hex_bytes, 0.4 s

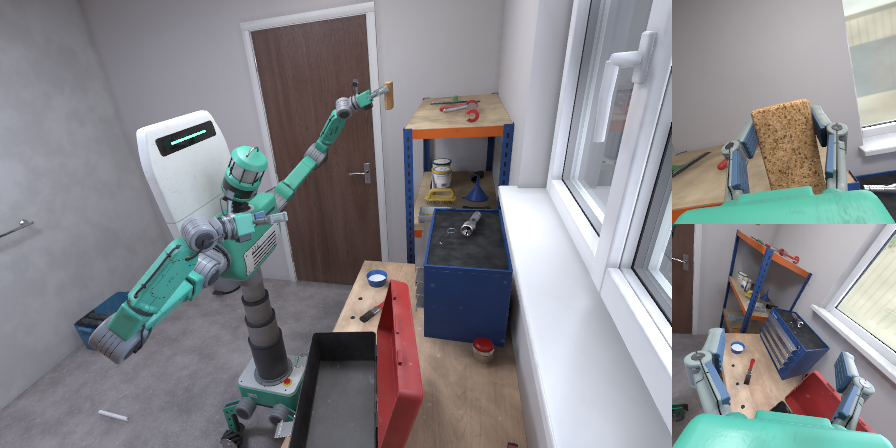R -218 406 948, 78 12 61, 62 -24 -75, 116. L 202 176 1658, 90 -34 -29, -30 3 -95, 60. Base. Camera 950, -5 43 90, 99 11 0

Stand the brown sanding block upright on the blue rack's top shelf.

80B7F58128008008000007F77E57FC80080080090280080A800
